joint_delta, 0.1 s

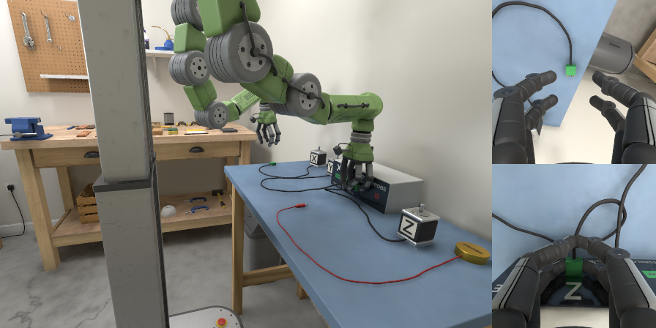R joints -17 13 41 37 142 113 69, 548 -55 52, -4 -3 -100, -3 100 -3, 0, tips 18 -2 146, 18 7 147, -18 16 145, -18 -17 145. L joints 29 -9 27 99 130 135 27, 426 388 119, 16 8 -98, -29 96 3, 45, tips 18 31 146, 18 -30 146, -18 -30 147, -18 31 147. Torso joints 841. Base. Camera -15 -683 350, 28 92 -29, 96 -29 2

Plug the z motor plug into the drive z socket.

R500496502502499503500533t500472500i500523499m500514502r500487501 L506505435505589383571501t500500500i500500500m500500500r500500500 B500500500
